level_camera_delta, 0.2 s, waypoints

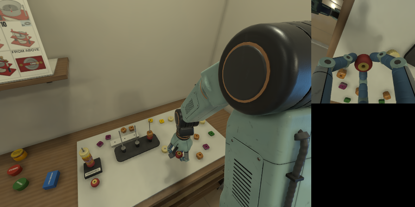R 115 596 361, 0 100 1, -41 -1 91, 31, tips 0 -22 146, 20 12 146, -21 12 146. Base. Camera 695, 0 61 79, 100 0 0

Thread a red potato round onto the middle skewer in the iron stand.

R465471516499519500485t500508497i490494496m509495496 B500500500
